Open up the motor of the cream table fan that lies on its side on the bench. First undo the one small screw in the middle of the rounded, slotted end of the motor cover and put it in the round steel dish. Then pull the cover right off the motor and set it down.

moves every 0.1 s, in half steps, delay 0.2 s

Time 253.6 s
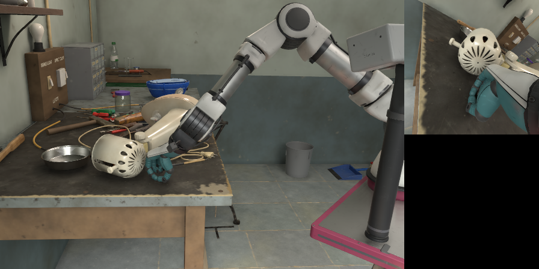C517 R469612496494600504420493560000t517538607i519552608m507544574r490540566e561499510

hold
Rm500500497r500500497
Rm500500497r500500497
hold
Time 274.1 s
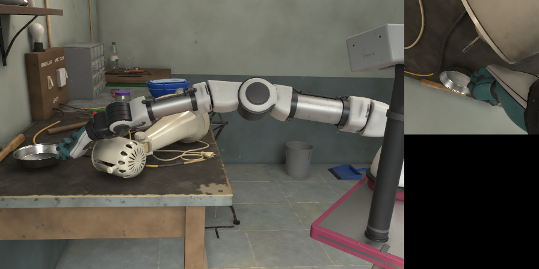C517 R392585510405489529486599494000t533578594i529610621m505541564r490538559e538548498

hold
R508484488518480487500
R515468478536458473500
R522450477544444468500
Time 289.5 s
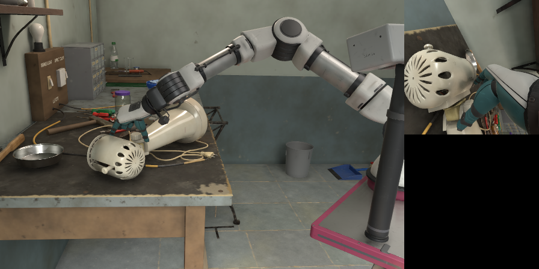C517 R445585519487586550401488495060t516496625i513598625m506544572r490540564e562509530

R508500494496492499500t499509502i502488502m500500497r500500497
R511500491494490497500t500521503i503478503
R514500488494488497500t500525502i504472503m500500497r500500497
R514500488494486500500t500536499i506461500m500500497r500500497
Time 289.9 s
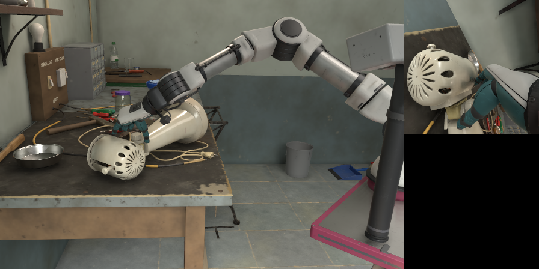C517 R446586519487587548401489493061t516496625i512599625m506544573r490540565e563508531

R511502488494484500500t499533496i505466496m500500497
R511502491493484499500t498527496i505468495m500500497r500500497
R507498498494486500500t496497498i499513500m500500502r500500505
R506498500497490500500t494482499i498523501
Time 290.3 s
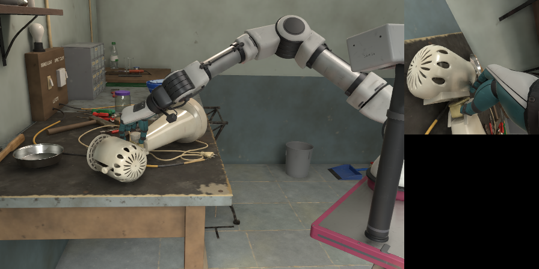C517 R448586516483589543402489484007t519530626i516559625m507544568r490540560e567506535

R503498500t494465498i499538499
Rt494462496i500531498m500500502r500500502
Ri500530498m500500504
Rt501495500i501528497
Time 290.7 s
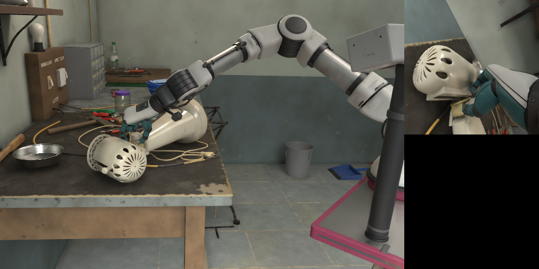C517 R449586517481589541403489479037t514509624i515577625m507544571r490540566e568506536

Rt502507502i502528496
R497502492t502509503i504521496
Ri503506499
R497498497503502497500i502499501
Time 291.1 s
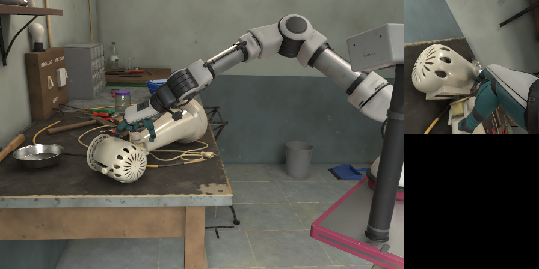C517 R449586517480589541403488479063t514496623i514604623m507544574r490540566e568506536

R491500497505502494500i502494502
R494502497507496498500i501491503
R501504499509488503500i501490503
R507504498506482505500i501489503
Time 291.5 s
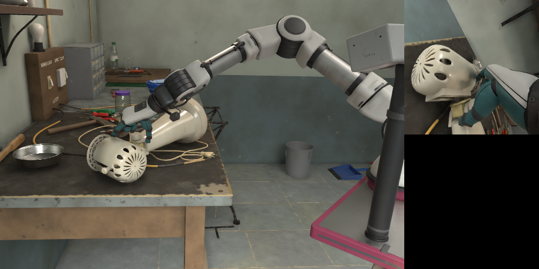C517 R447586516483589543403491479060t515501625i515606622m507544574r490540566e567507535

R511504497504476507500i502488503
R515502495503470508500i504487503
R515502495502470507500i505486503e524506536
R515504492500472506500i507485504
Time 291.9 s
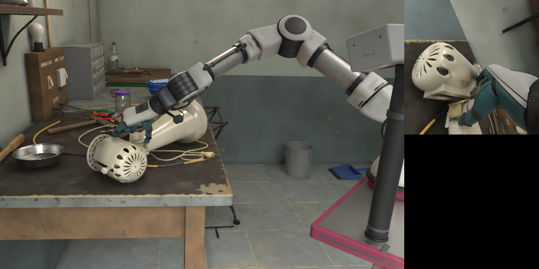C517 R448586517472586543407487467058t517500625i511602623m507544574r490540566e570506539

R515504492500474503500t495500499i508486503
R511506494500482500500t494499499i508487503
R507506496t493499499i508489502
R505506494501494499500t492498499
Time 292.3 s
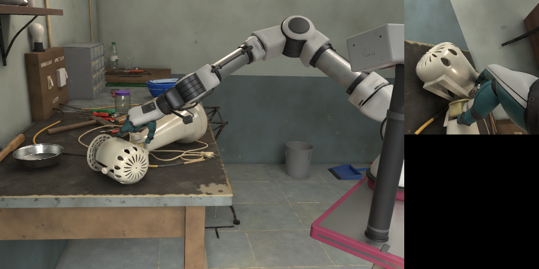C517 R449586516463585538413483454052t519502625i512594625m507544574r490540566e573507543

hold
Rt491498499i508490501
R504506498t492498500i506494501
Rt492494500i506500501
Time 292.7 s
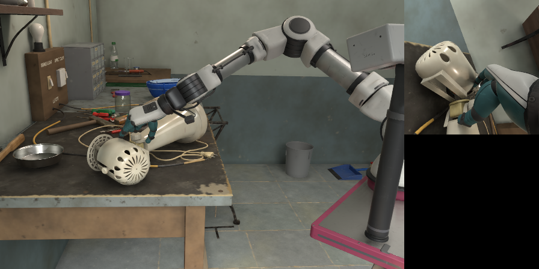C517 R450586516461585537414482452050t517502624i515589626m507544574r490540566e574507544

R507508498503500497500t491494499i505502501
R508510500501504499500t491492499i506504501
R509510503501502501500t491491498i506505501
R506508503500496503500t495494498i505504500
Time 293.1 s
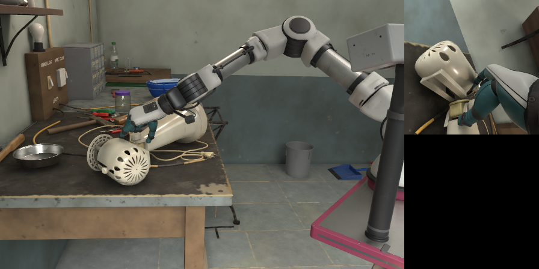C517 R450586516462585537413481454055t515498625i516592626m507544574r490540566e574507545

R503508503500490503500t504500500i504502500
R499506504501488501500t506502501
R497508509503486500500t506504502i503500500
R495508509503486500500t504507502
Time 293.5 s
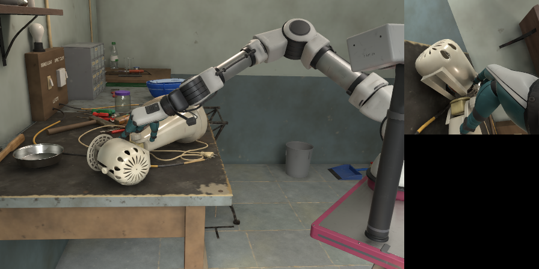C517 R450586517459584536414478453067t509490623i518598626m507544574r490540566e575509547

R493510510503484500500t502509502i502501499e499510507
R492510512501484501500t499511503i501502499e499512510
R492512514501484501500t497514503i501503498
R492514514500486503500t494516504i501504498
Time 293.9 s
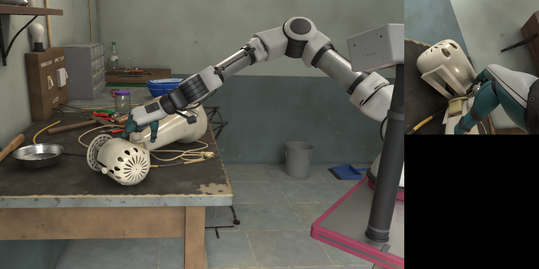C517 R449586517457584534418480446070t520485622i517596627m507544574r490540566e575507546

R493514516t492518504i501505497
Rt489520504i501507496
Rt487521504i500508496
R490514513499490507500t486522503i500508497
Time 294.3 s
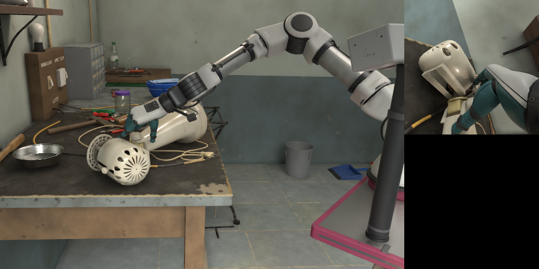C517 R449585518457584533420482443069t523487623i517597626m507544574r490540566e575504542

R490514513t485523503
Rt486523502i500502500
Rt488521501i499497502
Ri499495503
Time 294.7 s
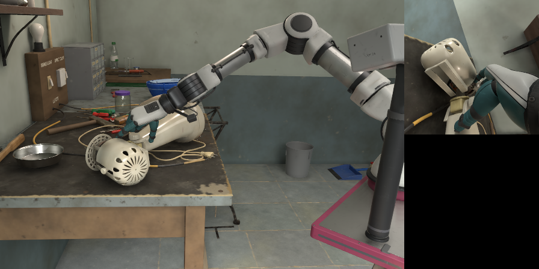C517 R449587519457584533420481442068t518492624i516605622m507544574r490540566e575505544

Ri499494502
R497500503500492503500
R500500500500488503500t492515501i500498501
R501502499500484503500t492513501
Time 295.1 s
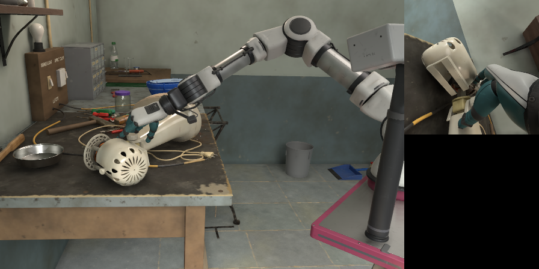C517 R449587519455584532421480441061t514497625i515600625m507544574r490540566e575506545

R501502499500482503500
R503500497500480503500t492511500i501498500
R503500497500478503500t493510500
R503502497500478503500t493509500i502499500
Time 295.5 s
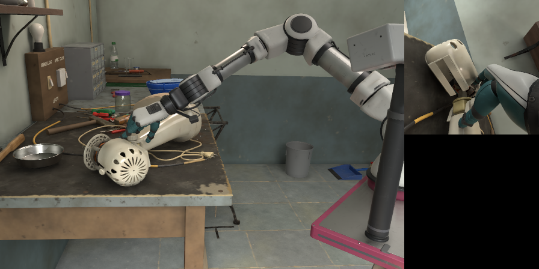C517 R450587518453584528426480436060t514497625i514600625m507544574r490540566e576505545

R504500498501478501500t493508500
R504502498500480500500t493507500i502501500
R503500497500482500500t492506500
R500502500501488501500t492504500
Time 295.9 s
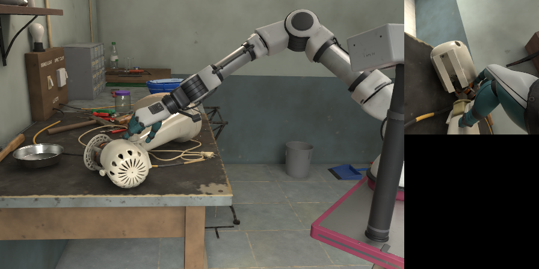C517 R451587517449583522434480427058t514499625i514598625m507544574r490540566e576501541

Rt492502500
hold
Rt492501499i502501500
Rt492500499
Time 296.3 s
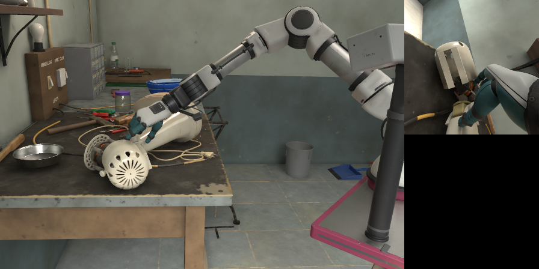C517 R452587516448583519439480423058t515499626i514599625m507544574r490540566e575500538

R499498501501504499500
R499494501503510494500t492499499i503500501
R499490499504514493500t493498499
R498486496505516491500t500497499i500499500
R498480493505518489500t506497500i498499500
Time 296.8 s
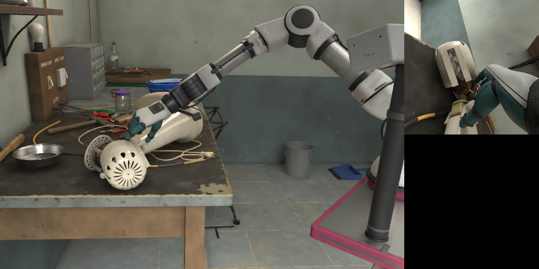C517 R452587516451584521436481426059t510499625i516600625m507544574r490540566e574498536

R498468490505518486500t506497500
R498456487507518481500t505498500
R498448484508518480500
R493450469509520478500
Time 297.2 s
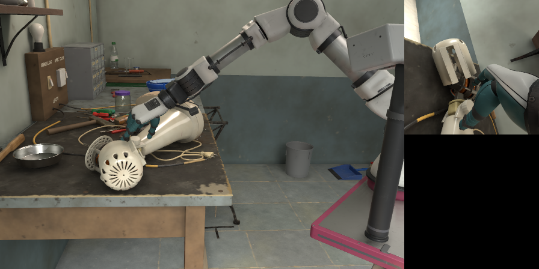C517 R451584516461587530426489434060t513495624i515597626m507544574r490540566e571490516

R490460455511520477500
R487476430511518474500
R483488410511518474500
R480498402511518477500
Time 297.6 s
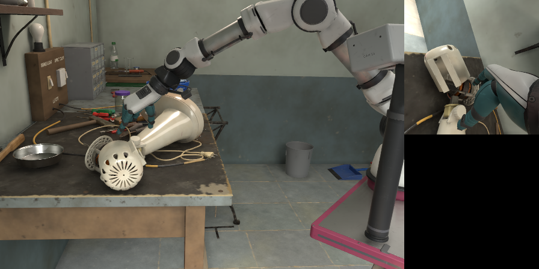C517 R450575511479590538417504444062t515494624i515597626m507544574r490540566e567488486

R479502400511518477500
R480502404509518478500
R480504407508516480500
R483502418507514481500
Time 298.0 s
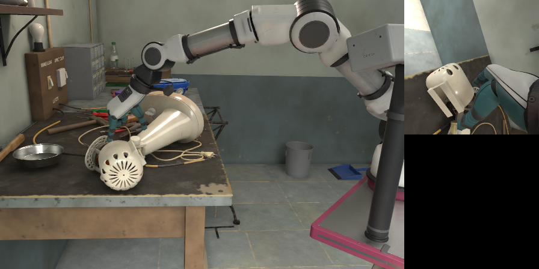C517 R447574492500589546413523456062t515494624i515597626m507544574r490540566e561499463

R488502437507512484500
R495500462
R500498486
hold
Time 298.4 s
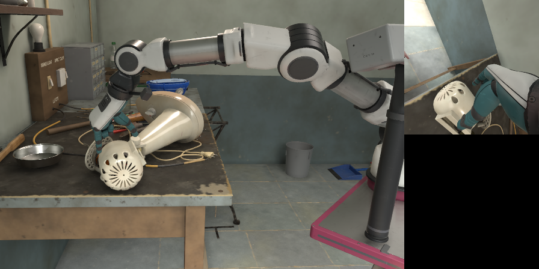C517 R444575475516585550413536466062t515494624i515597626m507544574r490540566e554514455

hold
R503496500
hold
R504496501
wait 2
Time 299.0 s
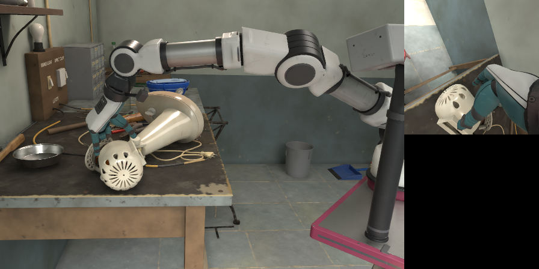C517 R444575473517585550413537467062t515494624i515597626m507544574r490540566e553516455

R503496500
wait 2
Rt500498500i500506498m500500503
R503496500t500488497i502516494m499508519r499500510
Rt500479490i504526486m497538538r498518537
Rt499476486i505528483m495568534r497561546
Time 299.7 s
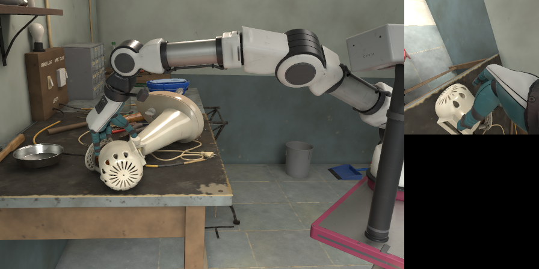C517 R444575473517585550413537467068t515490624i516601625m508545581r490540569e553515455

Rt501481486m499576512r497585526
Rt500490491i502509492m502545497r500566502
Rm502522492
Rt498499498r501512493
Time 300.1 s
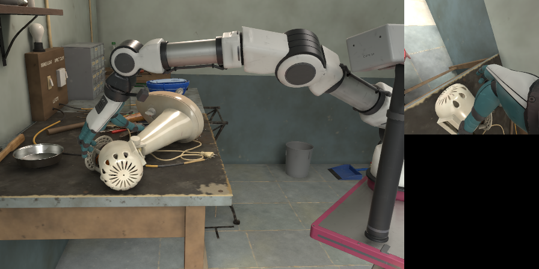C517 R444575473517585550413537467096t516465608i520628609m503623612r487618611e553515455

R503498500501500499500t499500499r500507496
R502512504507500493500t500500499
R500532511514500488500
R501544517517498485500
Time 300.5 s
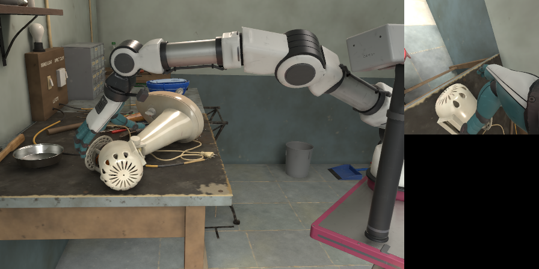C517 R444575474518584551414538467096t514464606i521630607m504630608r488630605e553515455

R502544518515498487500
R505536521511498491500
R508530518507500496500
R509524520504500498500
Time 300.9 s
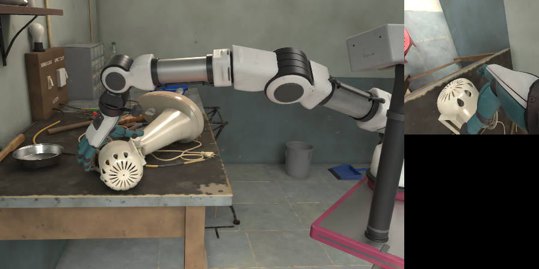C517 R444584477525576560418550471096t515464606i521630607m504630608r488631604e548525456

R510522518
R512520519
R512518519
R509512514
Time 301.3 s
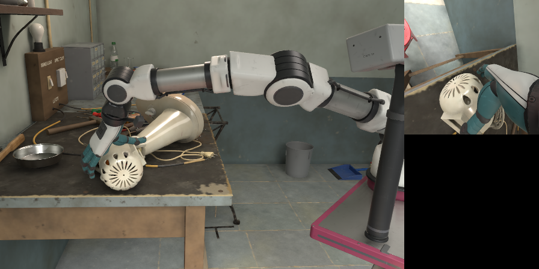C517 R446590482526574562419552472096t515464606i521630607m504630608r488631604e548526455

hold
hold
Rt500503503i500496503m500497503r500497503
Rt500510509i500488510m500488510r500488510
Rt500511510i500488510
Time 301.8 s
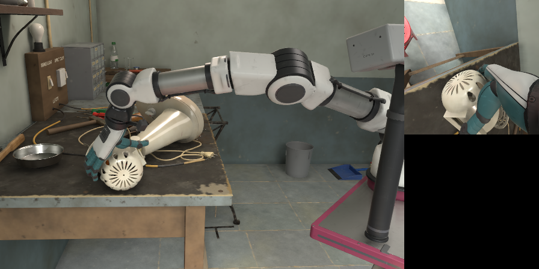C517 R447592484526574562419551472096t515464606i521629608m504629609r488630605e548525454

Rt500509507i500488509m500488509r500488509
Rt501507504i500496503m500488508r500488508
R503498503t501497499i500500499m500488507r500488507
Rt501502501i500491504m500497500r500496502
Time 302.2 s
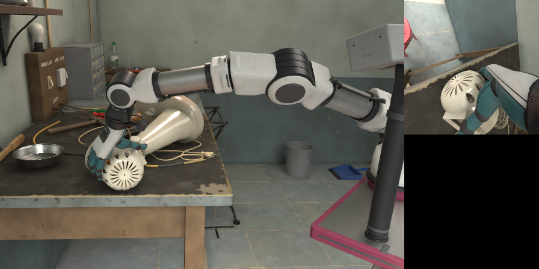C517 R446592483526574562419551472096t515475616i521618618m504616621r488615617e548525454

Rt501517506i500482506m500493499r500496501
R504496501t502535510i499474507m500490499r500499500
Rt502533509i499477505m500489501r500495501
Rt502534507i499471507m500484504r500494502
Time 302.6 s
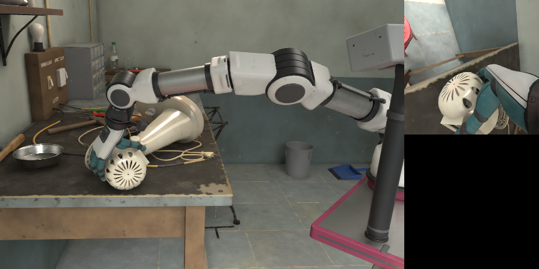C517 R446592484526574562419551472096t515481619i521611620m504611621r488609620e548525455

Rt503538505i499469507m500482504
Rt503539505r500490503
Ri499469507r500491502
hold
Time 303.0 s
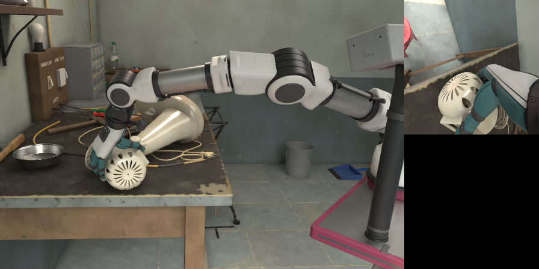C517 R446592483526575561419551472096t515483620i521610622m504610623r488607621e548525455

hold
hold
hold
Re499496513
R506502500501500501500
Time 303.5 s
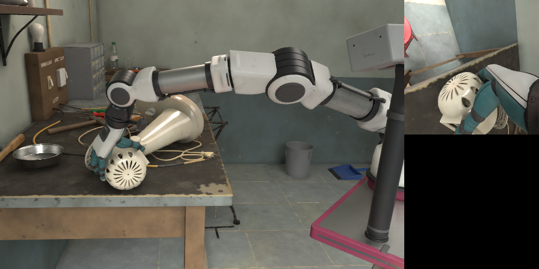C517 R446592483526575561419551471096t515483621i521611622m504610623r487606621e548525455

R508500497501498501500
R511500491501494501500
R515500487500488500500t501536504i500466507m500481502
R519500482500484500500
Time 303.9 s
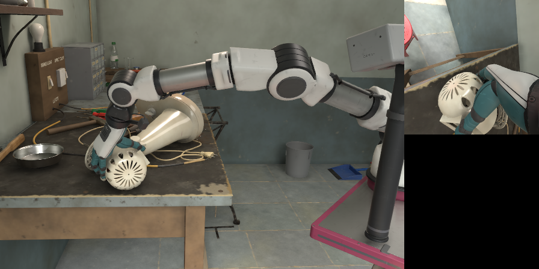C517 R447591483525574562420551470096t516483621i520612621m503611623r487606621e549523456

R523500481500480500500
R528500479500478500500
R532500481500476500500t499536504m502481502r502492502
R535498481500476500500
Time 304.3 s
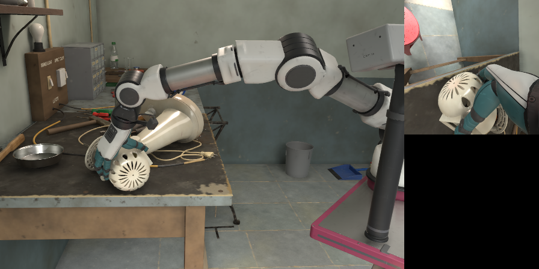C517 R450591481517574565423551461096t516483621i519612621m503610623r486606621e552517454

R539498482500474500500
R542498485500474500500t498535504
R545498490500474500500
R544496494501478499500
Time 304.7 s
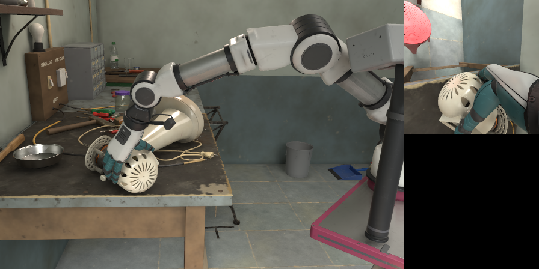C517 R456591478505574567431551449096t516483621i520612622m503610624r487606621e559507452

R544494497500480497500
R538490497499484499500t496535504
R531488499500490500500
R520490497500494500500
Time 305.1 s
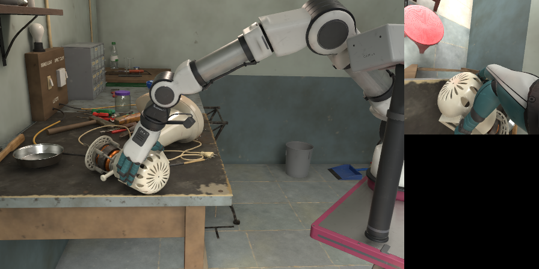C517 R464591478496574567440552439096t516483621i521611622m504610624r488606622e566497454

hold
hold
hold
R514492508493502507500t496534504m500481502
